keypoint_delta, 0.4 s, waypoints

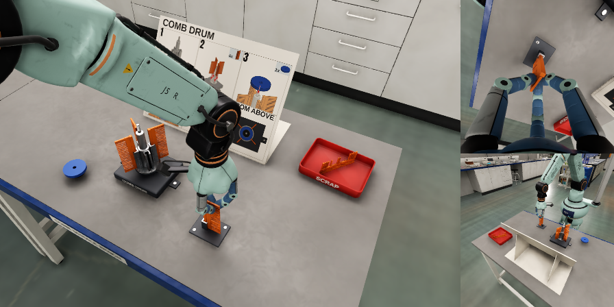R -29 594 406, 0 100 0, 48 0 88, 0, tips 0 -10 146, 6 4 145, -5 4 145. Base. Camera 704, 1 73 68, 100 -1 0

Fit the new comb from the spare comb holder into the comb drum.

R500480500493500487507500513t500520488i478486482m522485482 B499500500
